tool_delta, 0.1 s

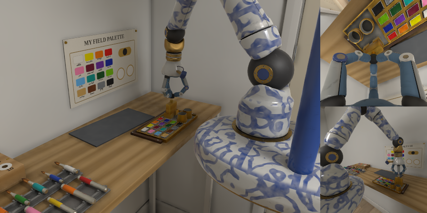R 50 385 1070, -2 100 1, -99 -2 14, 15, tips 0 -16 132, 14 7 132, -13 8 131. Base. Camera 474, 0 37 93, 100 -1 0

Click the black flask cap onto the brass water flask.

R500500505500500500485t500516488i479488481m521488482 B500500500
